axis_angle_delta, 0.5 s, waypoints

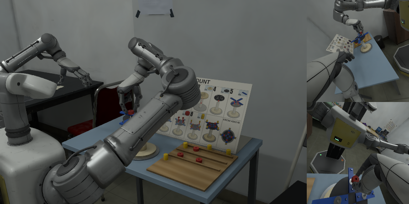R 509 35 206, 2 1 -100, -89 45 -2, 9, tips 16 33 134, 17 67 135, 7 49 68, -11 46 60. L 509 448 235, 0 0 -100, -36 93 0, 104, tips 6 35 118, 25 -136 118, 7 -137 118, -12 -138 114. Base. Camera -252 -830 611, 68 66 -31, 68 -73 -5

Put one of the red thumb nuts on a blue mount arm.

right position: -0.1 0.1 -1.0; rotation: -0.25 0.15 -0.96 0.1; gripper: 0.0; thumb: 0.0 1.4 -0.4; index: 0.2 -1.3 -0.4; middle: 0.0 0.0 0.0; ring: 0.0 -0.1 0.0
left position: 0.0 0.0 0.0; thumb: 0.0 0.0 0.0; middle: 0.0 0.0 0.0; ring: 0.0 0.0 0.0
base: 0.0 0.0 0.0
